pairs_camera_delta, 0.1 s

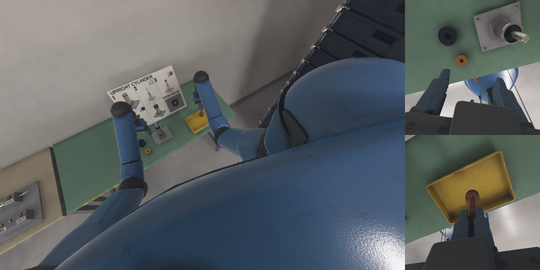R -7 -179 900, 0 44 90, 94 -30 15, 11. L -330 -3 783, 0 44 90, 99 -10 5, 68. Base. Camera 1750, 0 -44 -90

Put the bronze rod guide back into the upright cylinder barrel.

R: position x=+0 y=+0 z=+0 grip=-11 | L: position x=-15 y=+35 z=+17 rotation rx=-0.3 ry=-0.1 rz=+0.0 | base forward=+0 left=+0 turn_left=+0.0
